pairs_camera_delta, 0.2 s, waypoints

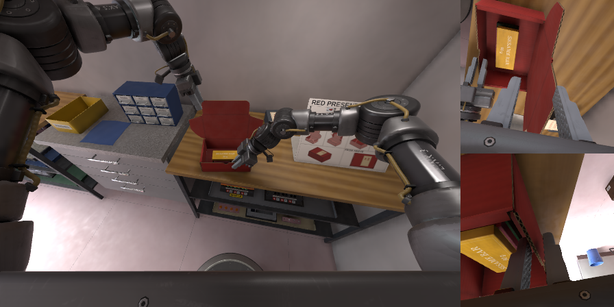R 21 47 690, -56 53 64, 0 77 -64, 16. L -121 -197 601, 26 56 79, -1 -82 58, 39. Base. Head 0 50. Camera 623, 0 -64 -77

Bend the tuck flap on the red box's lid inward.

R: position x=+1 y=+0 z=+0 rotation rx=-0.4 ry=-0.1 rz=-0.2 grip=-4 | L: position x=+40 y=-2 z=+28 rotation rx=+0.4 ry=+0.2 rz=-0.2 grip=-7 | base forward=+0 left=+0 turn_left=+0.0
